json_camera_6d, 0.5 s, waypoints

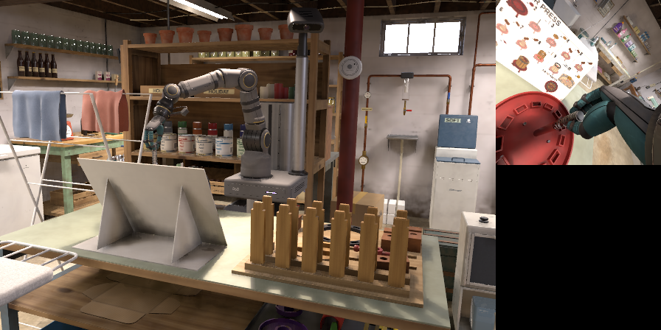R -338 -66 1533, 0 98 19, -56 15 -82, 10, tips 12 28 104, 21 51 105, 6 51 105. Base. Camera 461, 1 -99 -17
{"arm": {"position": [-0.338, -0.066, 1.533], "rotation": [0.830, 0.106, -0.547, -0.558, 0.153, -0.816], "gripper": 0.010, "thumb": [0.012, 0.028, 0.104], "index": [0.021, 0.051, 0.105], "middle": [0.006, 0.051, 0.105]}, "base": [0.000, 0.000, 0.000]}

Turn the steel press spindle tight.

{"arm": {"position": [-0.337, -0.066, 1.532], "rotation": [-0.159, 0.164, -0.974, -0.987, -0.046, 0.154], "gripper": 0.000, "thumb": [0.014, 0.038, 0.101], "index": [0.019, 0.044, 0.103], "middle": [0.005, 0.044, 0.103]}, "base": [0.000, 0.000, 0.000]}
